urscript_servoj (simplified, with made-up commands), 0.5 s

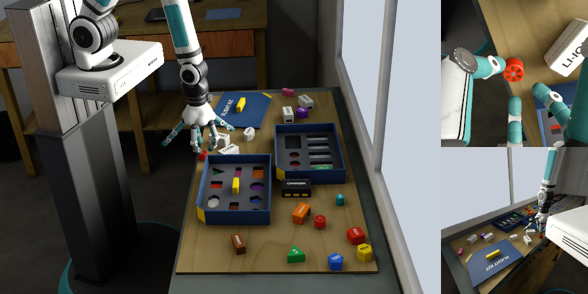R joints -2 31 140 -1 9 53, 380 13 867, 1 0 -100, 65 -76 1, 46, tips 0 -31 146, 111 -36 131, 18 25 146, -18 26 146, -112 -37 130. Torso joints 761. Base. Camera 1053 -1244 1708, -37 77 -52, 92 39 -8
servoj([-0.0399, 0.5348, 2.4429, -0.0139, 0.1546, 0.9223])
rq_move(181)
set_thumb([0.000, -0.031, 0.146])
set_index([0.111, -0.036, 0.131])
set_middle([0.018, 0.025, 0.146])
set_ring([-0.018, 0.026, 0.146])
set_little([-0.112, -0.037, 0.130])
set_torso([0.761])
set_base([0.000, 0.000, 0.0000])

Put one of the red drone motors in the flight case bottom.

servoj([-0.0411, 0.5567, 2.4379, -0.0155, 0.1398, 0.9258])
rq_move(180)
set_index([0.112, -0.036, 0.130])
set_ring([-0.018, 0.025, 0.146])
